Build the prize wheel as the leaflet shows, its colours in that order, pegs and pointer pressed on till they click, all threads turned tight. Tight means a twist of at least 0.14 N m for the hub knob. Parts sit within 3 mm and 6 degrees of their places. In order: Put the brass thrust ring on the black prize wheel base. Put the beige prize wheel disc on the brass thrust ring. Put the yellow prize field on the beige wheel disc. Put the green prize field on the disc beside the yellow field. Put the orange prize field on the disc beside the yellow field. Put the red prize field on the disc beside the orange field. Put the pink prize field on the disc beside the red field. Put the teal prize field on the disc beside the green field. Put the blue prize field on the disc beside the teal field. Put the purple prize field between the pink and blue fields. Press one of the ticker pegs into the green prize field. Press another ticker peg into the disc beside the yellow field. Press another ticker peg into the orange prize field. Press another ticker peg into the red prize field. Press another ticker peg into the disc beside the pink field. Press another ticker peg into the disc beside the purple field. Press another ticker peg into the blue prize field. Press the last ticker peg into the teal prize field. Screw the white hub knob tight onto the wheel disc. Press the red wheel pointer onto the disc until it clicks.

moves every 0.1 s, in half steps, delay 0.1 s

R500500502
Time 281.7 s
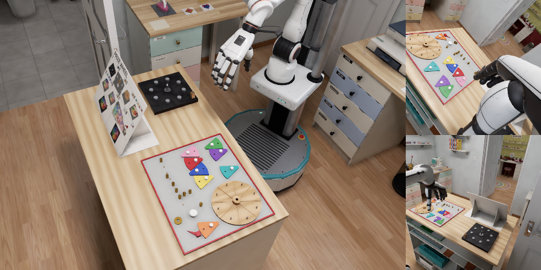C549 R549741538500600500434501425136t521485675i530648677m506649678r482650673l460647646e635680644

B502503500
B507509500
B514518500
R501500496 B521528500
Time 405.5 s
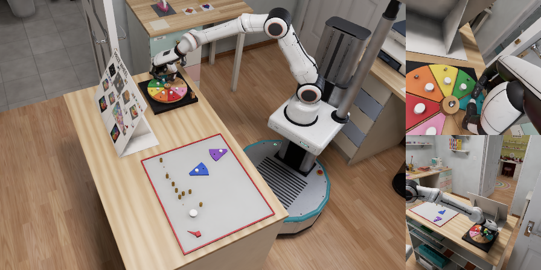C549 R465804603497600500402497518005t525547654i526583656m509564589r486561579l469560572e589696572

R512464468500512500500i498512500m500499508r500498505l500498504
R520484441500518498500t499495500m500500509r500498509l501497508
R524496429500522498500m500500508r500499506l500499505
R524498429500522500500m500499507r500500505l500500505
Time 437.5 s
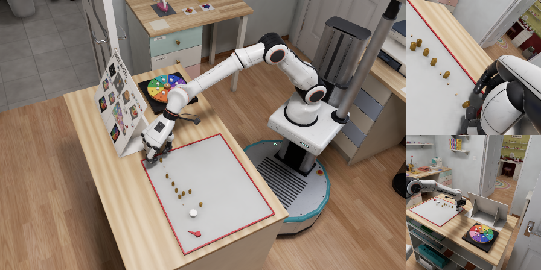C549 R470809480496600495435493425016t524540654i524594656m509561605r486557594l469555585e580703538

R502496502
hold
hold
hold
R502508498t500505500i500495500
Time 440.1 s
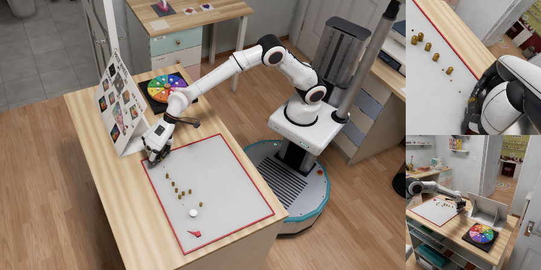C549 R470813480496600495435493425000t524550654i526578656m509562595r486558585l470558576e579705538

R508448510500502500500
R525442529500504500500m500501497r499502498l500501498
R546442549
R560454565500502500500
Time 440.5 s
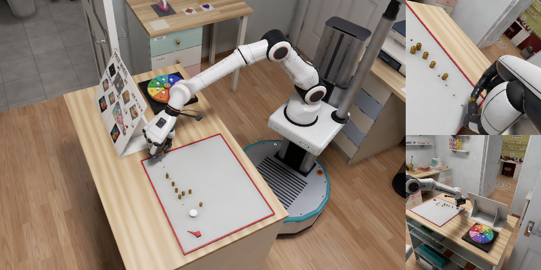C549 R474801484495600495433493426000t524551654i526578656m509563590r486559581l469559573e588696542

R570472577500504500500m500501499r500502499
R573490582
R573496584501502496500
R568500587503502496500
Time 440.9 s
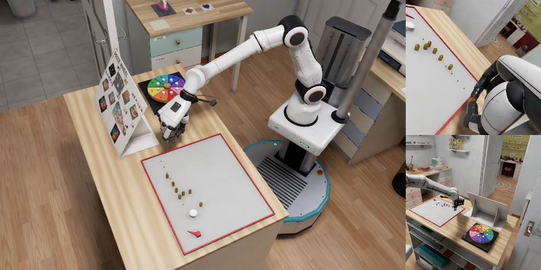C549 R486796498493600494432491427000t524551654i526578656m509564589r486561580l469559572e600688548

R561500592503502496500
R554502597501502496500
R544502599501504496500
R533502603
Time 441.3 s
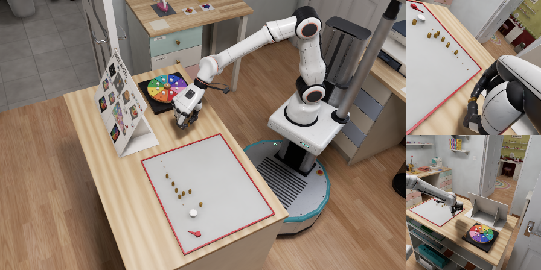C549 R500796518494600494430491429000t524551654i526578656m509564589r486561580l469559572e612682554

R522500609503502496500
R503502612503502496500
R487502607503504496500
R470502604
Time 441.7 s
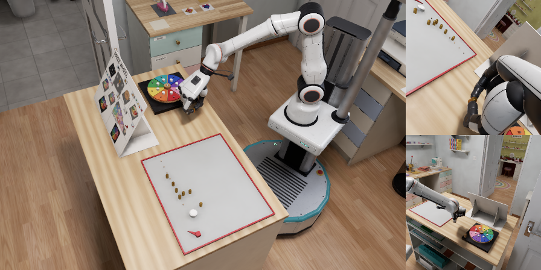C549 R504796544494600494428492431000t524551654i526578656m509564589r486561580l469559572e614682560

R456500602502504498500
R445500596
R438500589502504500500
R431500581
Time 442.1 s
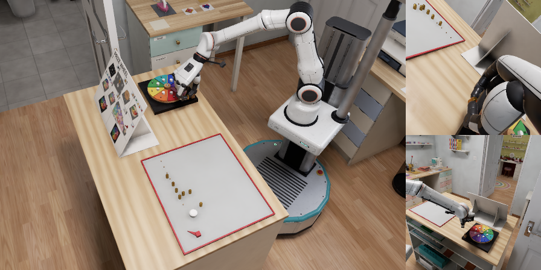C549 R495796563495600494427492432000t524551654i526578656m509564589r486561580l469559572e606685566

R424500574502504500500
R419500569
R418498565502504502500
R412498562
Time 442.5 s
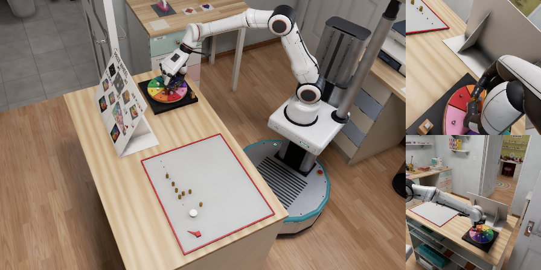C549 R478796580496600495425493434000t524551654i526578656m509564589r486561580l469559572e591695575

R411498556502504502500
R414500550
R423504544501504504500
R446518529
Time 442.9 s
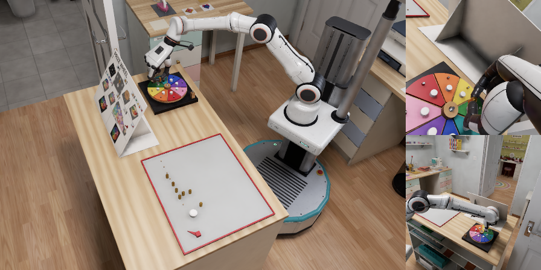C549 R456796595497600495424494436000t524551654i526578656m509564589r486561580l469559572e573716584

R471528515501504504500
R489520504
R498504500
hold
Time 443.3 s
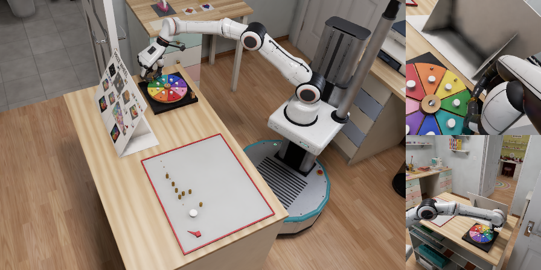C549 R450801598496600495422494437000t524551654i526578656m509564589r486561580l469559572e569721586

hold
hold
hold
R501498496
hold
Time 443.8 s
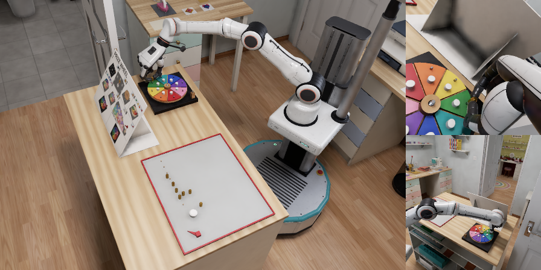C549 R450801598495600496422493437000t524551654i526578656m509564589r486561580l469559572e570721586

hold
hold
R502500500
R502504500
R504506499
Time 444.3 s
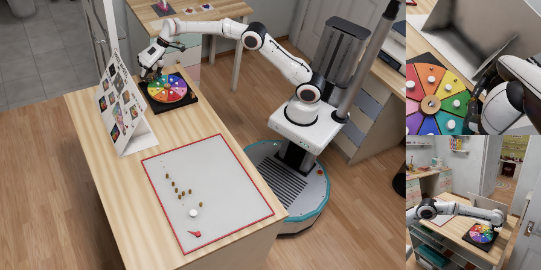C549 R450801598495600496422493437000t524551654i526578656m509564589r486561580l469559572e570721585

R504506499
R500504498
R498504500
R500504500
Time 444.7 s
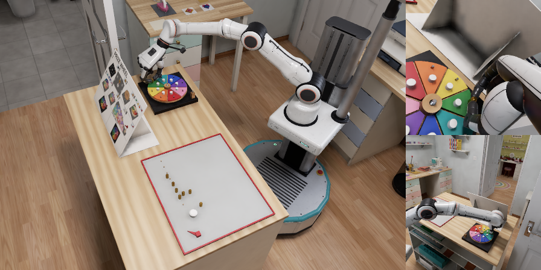C549 R450803598495600496422493437000t524551654i526578656m509564589r486561580l469559572e569721586

R502504498
hold
hold
R502508500
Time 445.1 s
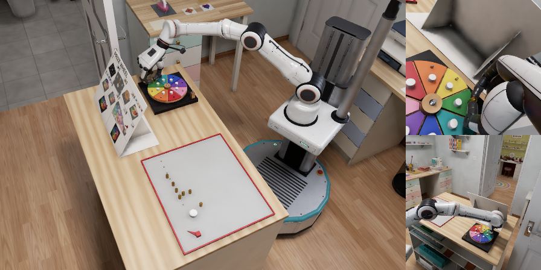C549 R450804598494600496422493437000t524551654i526578656m509564589r486561580l469559572e569721586

R502516500
R502520500
R504522499
R504520499
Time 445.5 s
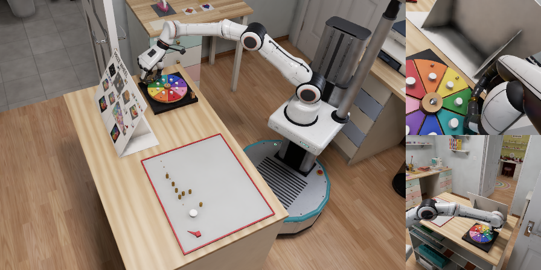C549 R450805598494600496422493438000t524551653i526578656m509564589r486561580l469559572e569722586

hold
hold
R502508498t502509497i501492496
R502506498t501503499i501497499
R504504499t500499500i500501500
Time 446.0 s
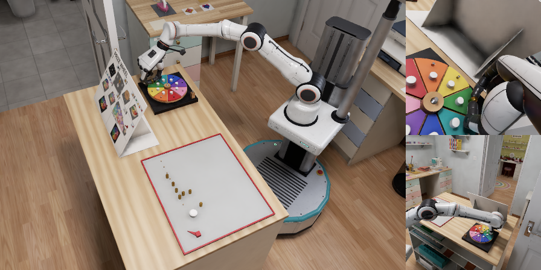C549 R450806598494600496422493438000t524551653i526578656m509564589r486561580l469559572e569722586

R504502501t500499500
R502502500t500498500i500501500
R502496498t500498500i500502500
R504476499t500494500i499507500m500499503r500499502l500499502
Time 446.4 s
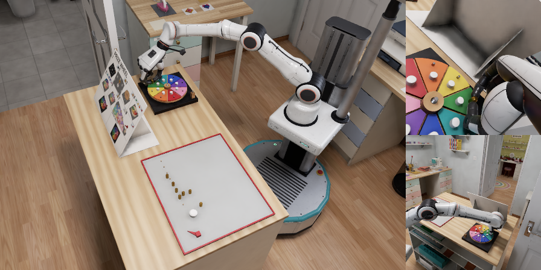C549 R450806598495600496422493437002t524548653i526580656m509564589r486561580l469559572e569722586

R505456493t500488503i498515500m500499508r500500505l500499504
R516458466500508500500t500491501i498511500m500497511r500499506l500498504
R532474434500516500500t500496501m500498510r500499504l501497508
R541486414500518500500t500501499m500500508r500496506l501498506
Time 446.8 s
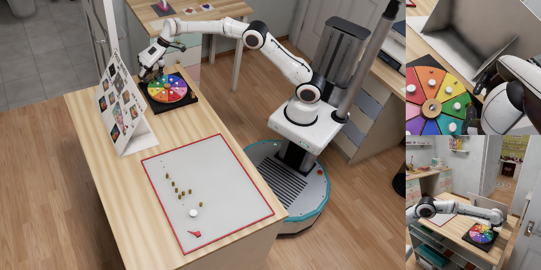C549 R451799595494600496421493439017t524539655i524593656m509562596r486560584l469558576e572716583

R543494404500518500500m500501505r500498507l501500504
R542498400500520500500t500501500m500501504r500498506l501500503
R542498398500520500500
R542496398500520500500r500500502
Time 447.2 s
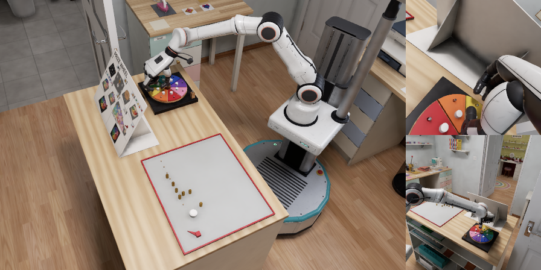C549 R460798574494600496412492452017t524539654i524594656m509562604r486557592l469556582e584699571

R540498399500518498500l500500501
R539498395500518498500
R534498396500518500500
R531496406500516500500
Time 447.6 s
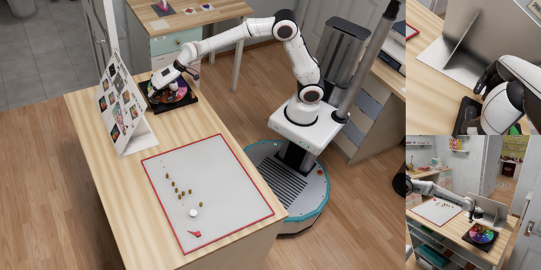C549 R469798552493600497406493466017t524540654i524594656m509562605r486557594l469556584e594690560

R524496419500514500500
R523498427500514500500
R520500432500512498500
R517498436500512498500
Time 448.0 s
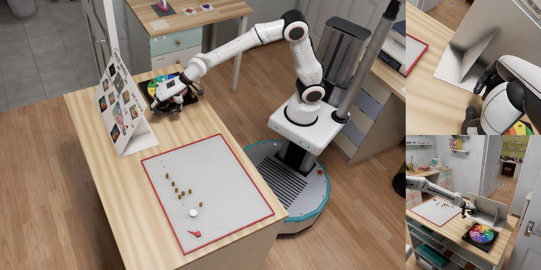C549 R474798533493600499403493478017t524540654i524594656m509562605r486557594l469556584e601687553

R517498438498512500500
R517498438498512500500
R516498434500512500500
R516498430500512500500
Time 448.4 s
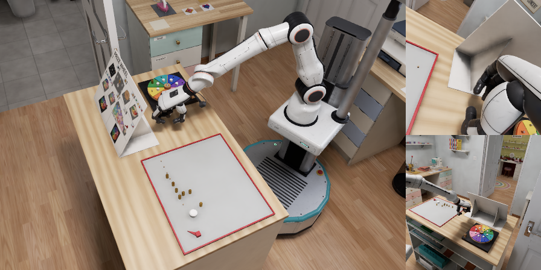C549 R478798520493600499401493487017t524540654i524594656m509562605r486557594l469556584e603686548

R517498426500514500500
R518498410500516500500
R518498396500520500500
R517500393500520500500
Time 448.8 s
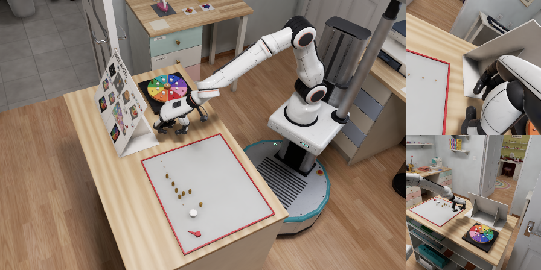C549 R482798499493600500400493500017t524540654i524594656m509562605r486557594l469556584e603688539

R515500393500518500500
R513500393500520500500
R511500392500520500500
R509500392500518500500
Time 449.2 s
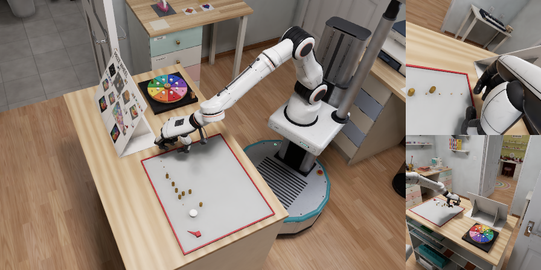C549 R484798475493600501402493516017t524540654i524594656m509562605r486557594l469556584e599694526

R506508397500518500500
R506524408500520500500
R504538428498518500500
R503546460498512500500
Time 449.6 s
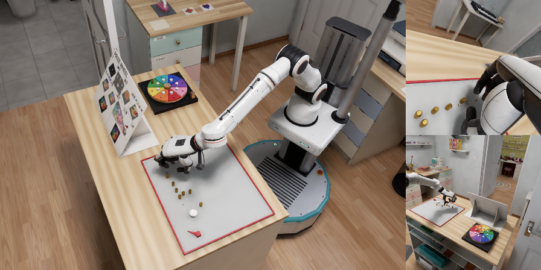C549 R485802453493600503405493531017t524540654i524594656m509562605r486557594l469556584e593705511

R502540488500506500500
R500520502
hold
hold
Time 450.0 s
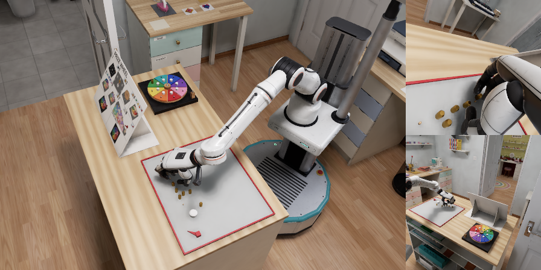C549 R486809450494600503407493536017t524540654i524594656m509562605r486557594l469556584e591709508

R502498502
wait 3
R501500504
hold
hold
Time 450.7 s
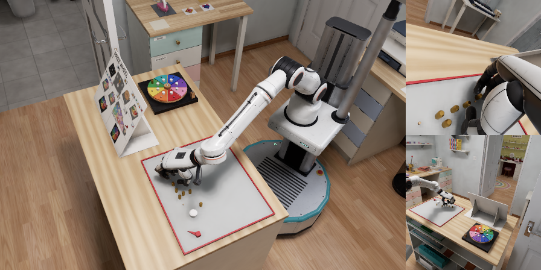C549 R486809450494600503407493535017t524540654i524594656m509562605r486557594l469556584e592709509

hold
R500506502t500504500i500496500
R498516502
R498524502t500504500i500496500
R500526502t501503500i501495500
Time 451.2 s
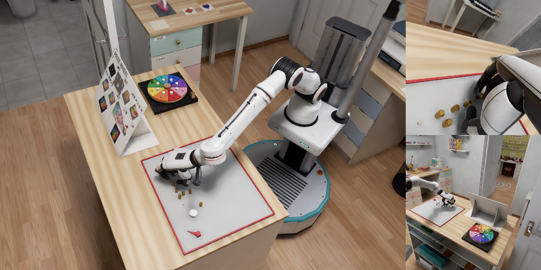C549 R485811451494600503407493535013t524542655i524591656m509562605r486557594l469556584e591709508

R502520502
R502510502t500502500i500495500
R500502502t500503500i500495500
hold
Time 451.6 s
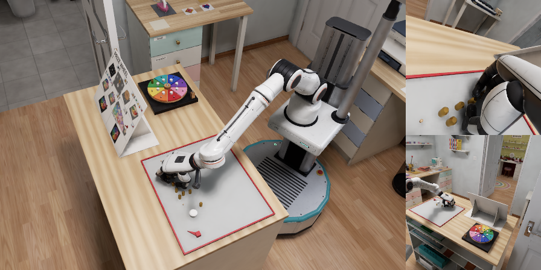C549 R485815451494600503407493535008t525545655i525586656m509562605r486557594l469556584e590711508

Rt500503500i501495500
R502496500t500503500i501495500
Rt500504500i501495500
Rt500499500i499500500
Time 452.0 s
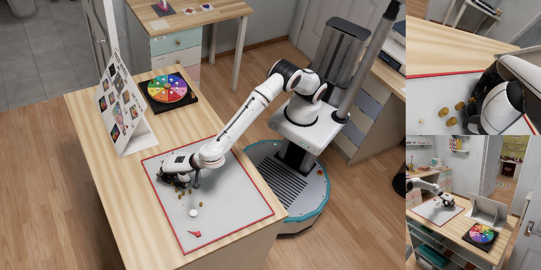C549 R485815451494600503407493535002t524548655i526581657m509562605r486557594l469556584e590711508

Rt500504498i500496498m500500498r500500499l501500499
Rt501508495i501492495m500499495r500500496l501501496
Rt502512494i503488493
Ri502490494m500500495r500500496l501501496
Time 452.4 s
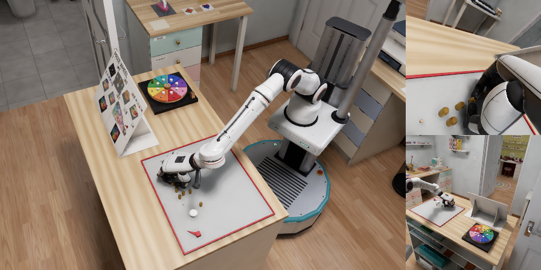C549 R485815451494600503407493535000t524549654i526579656m509562603r486557592l470556583e590711507

Rt502512496i502489495m500500495r500500496l501501497
R502494502r500500496l501501497
R502488502m500500496r500501496l500501497
R500478502t501512495m500500496r500501496l500501497
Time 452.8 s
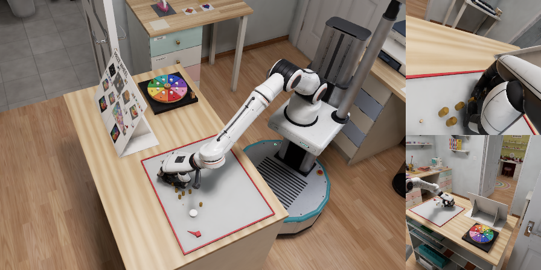C549 R485815451493600503407493535000t525550654i526578656m509561597r486557586l470558578e590710508

R500468502
R501458506500502500500m500500496r499501496l500501497
R501454516498504500500
R501450541500504500500m500501497r499501497l500501497
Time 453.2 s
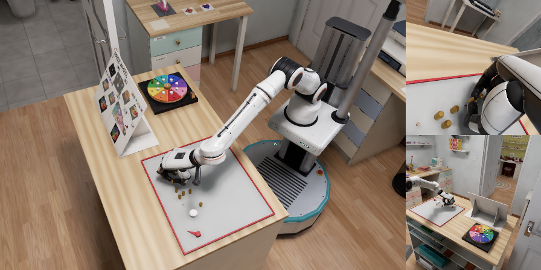C549 R485809451493600503407493536000t524551654i526579656m510561593r486558583l470559575e591709509

R501452567500504500500
R499462587m500502498r500502499
R497478601500504500500
R496490603
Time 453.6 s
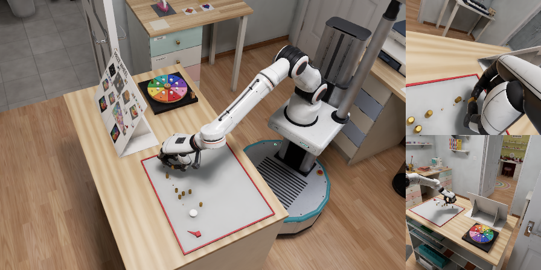C549 R485799464493600502408493538000t524551654i526579656m510563590r486559580l469560572e595700518

R496496603502504498500
R494498603502504498500
R490498602500504500500
R488498603500504500500
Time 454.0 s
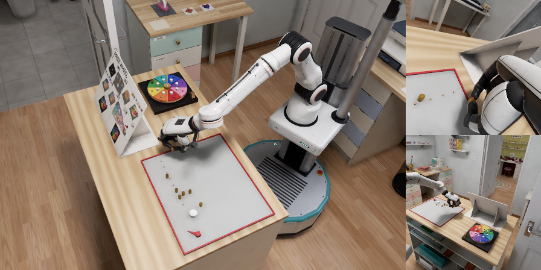C549 R483798487494600503409493541000t524551654i526579656m510564589r486560580l469560572e598693528

R485498601502504500500
R480498602502504500500
R478498602502504500500
R477498599502504502500
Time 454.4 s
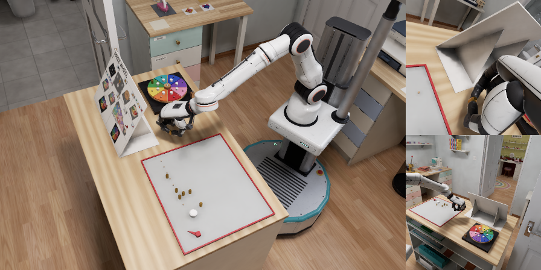C549 R480798510494600503410493543000t524551654i526579656m510564589r486560580l469560572e599690537

R474498601500504502500
R475498599500504500500
R470496600502504500500
R466498600502504502500
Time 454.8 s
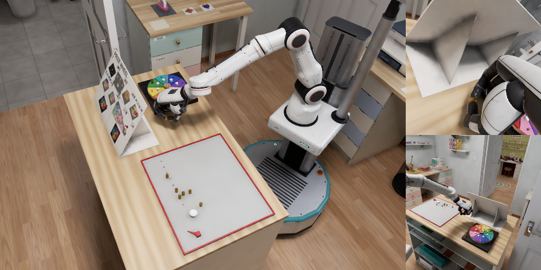C549 R474798532494600502411494545000t524551654i526579656m510564589r486560580l469560572e598689544

R467498596502504502500
R465496595502504502500
R463496595502504502500
R461498595502504502500
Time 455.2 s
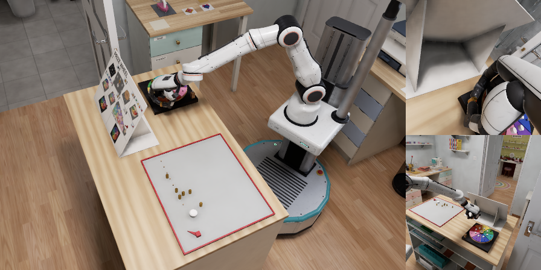C549 R466798554494600503412494548000t524551654i526579656m510564589r486560580l469560572e593691551

R459498594502504502500
R461496587502504502500
R464498579502504502500
R474508558
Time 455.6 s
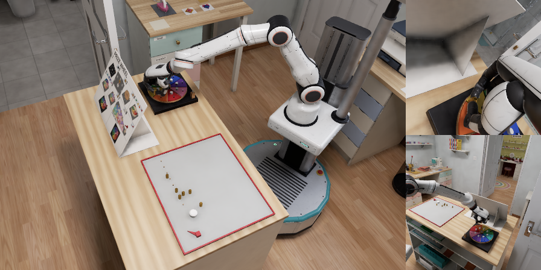C549 R457798574494600503413494550000t524551654i526579656m510564589r486560580l469560572e586696557

R486516532502502502500
R494510513
hold
hold
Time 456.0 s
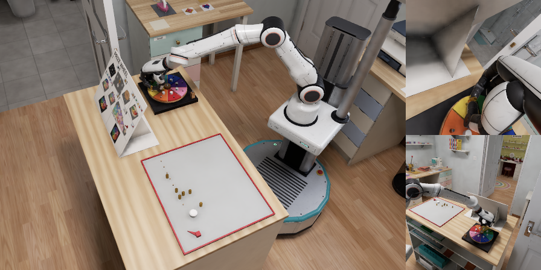C549 R452801583494600503414494551000t524551654i526579656m510564589r486560580l469560572e582699560

R502498498
hold
Rt503512495r500501499
R502498498
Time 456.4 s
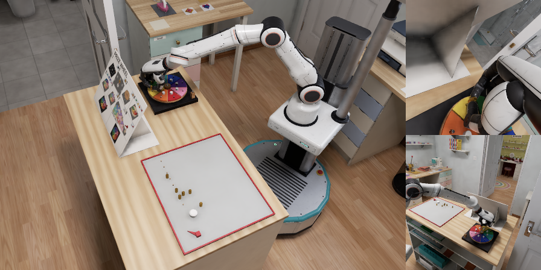C549 R452801583494600504414493551000t524551654i526579656m510564589r486560580l469560572e582699560

R503496496
hold
hold
hold
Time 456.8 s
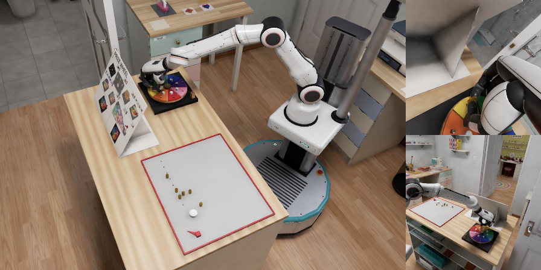C549 R452801582494600504414493551000t525551654i526579656m510564589r486561579l469560572e582699560

R506502503
R506506503
R506506501
R504506501
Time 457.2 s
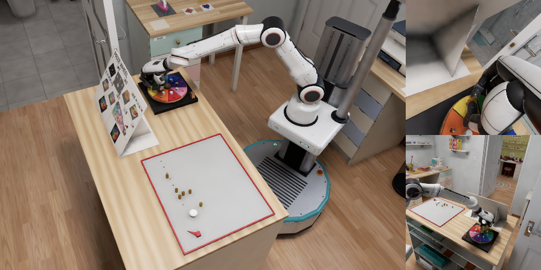C549 R453802583494600504414493551000t525551654i526579656m510564589r486561579l469560572e582699560

R502504500
R502504502
R502504500
R502504498
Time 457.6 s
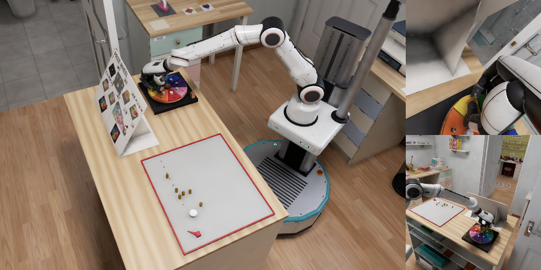C549 R453803583494600504414493551000t525551654i526579656m510564589r486561579l469560572e582699560

hold
hold
R504508501
R504516501
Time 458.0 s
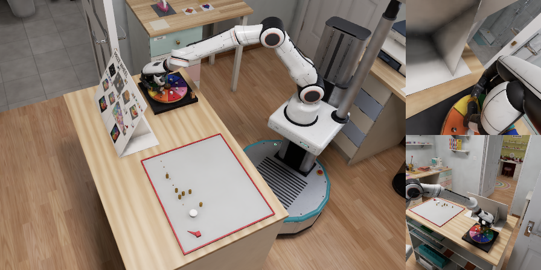C549 R453804583493600504414492551000t525551654i526579656m510564589r486561579l469560572e582700560

R502520498
R502522498
hold
hold
